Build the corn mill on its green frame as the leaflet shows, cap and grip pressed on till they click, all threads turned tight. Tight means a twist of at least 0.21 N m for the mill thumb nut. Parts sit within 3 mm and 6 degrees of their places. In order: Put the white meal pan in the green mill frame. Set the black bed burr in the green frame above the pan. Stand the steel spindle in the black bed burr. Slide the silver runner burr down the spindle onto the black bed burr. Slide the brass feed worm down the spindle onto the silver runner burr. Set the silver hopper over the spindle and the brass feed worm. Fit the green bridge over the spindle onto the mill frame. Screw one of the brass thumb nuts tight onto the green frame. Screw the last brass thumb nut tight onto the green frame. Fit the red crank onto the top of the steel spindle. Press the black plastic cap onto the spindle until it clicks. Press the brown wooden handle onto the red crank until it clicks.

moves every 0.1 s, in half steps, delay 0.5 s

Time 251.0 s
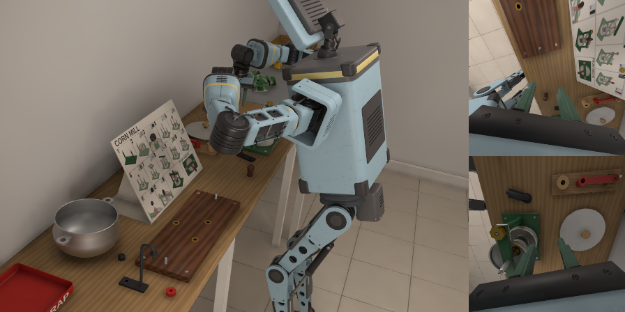C527 R525708762500600500400500508043e586661810 L511693649508599509429499570043e516650572

R441536463500428502500 L444536412502440500500
R436536460500430502500 L441544417502440502500
R436540458500432500500 L441548419502442502500
R441540461500440500500 L440548421504444501500
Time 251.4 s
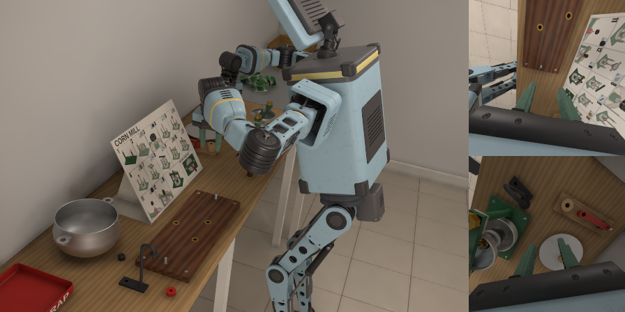C527 R514715754500600499410500455043e576663802 L502694628504599513405500530043e536655557

R448536468500452502500 L440548421504444501500e517506495
R457534475500468502500 L439548419503446504500e506508499
R471532483500484502500 L439546419503448504500e500506500
R484520491 L439546419503448504500e494498501
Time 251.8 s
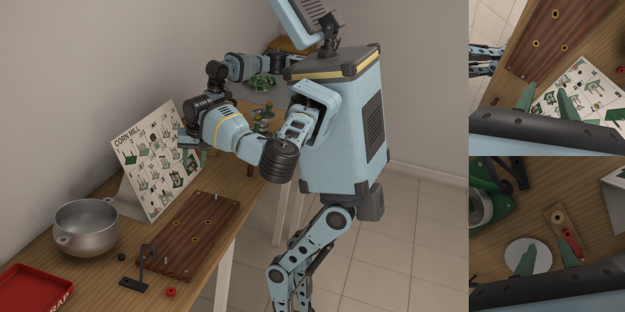C527 R501723746500600500445500417043e567666790 L490703609498599517401500485043e549658552

R495510497 L441548419500450502500e481500505
L442548421501454504500e477502506
R500500500 L440548421501458504500e467504510
L440544421501460504500
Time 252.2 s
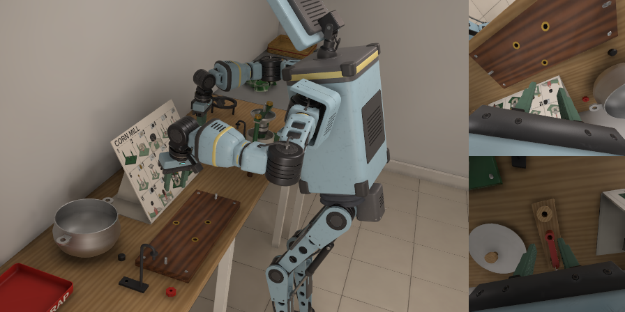C527 R491731740501600500473500404043e559669776 L477713591490598517415500447043e553659551

L443548427500464502500
L448542436501470504500
L456538447501476504500
L467534459500484502500
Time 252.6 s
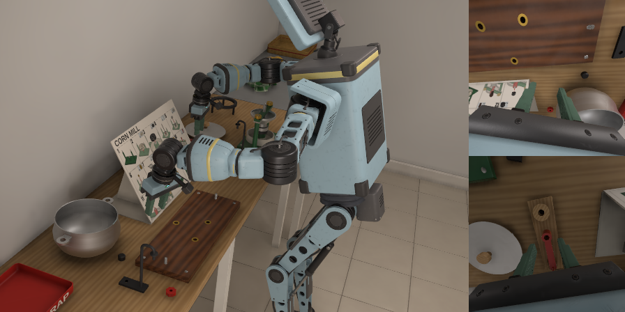C527 R490733739500600500474500403043e558670773 L465724573483598513440500420043e550659552

L477530473
L487522486
L493510495498500502500
R500500500
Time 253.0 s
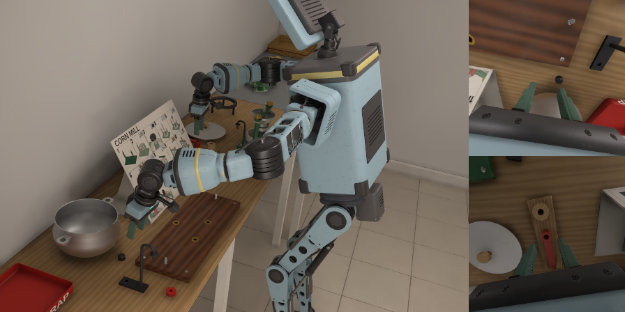C527 R490733739500600500474500403043e558670773 L454734557478597509463500407043e540659555

hold
hold
hold
hold
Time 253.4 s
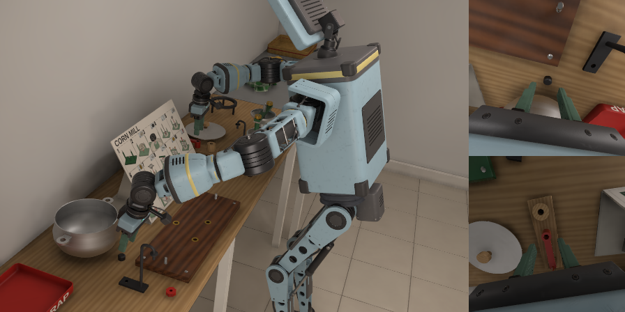C527 R490733739500600500474500403043e558670773 L450739552477597508467500406043e533658559

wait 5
R500524502500504500500
R498548502500508500500
R498560502
R498552500
R500544500
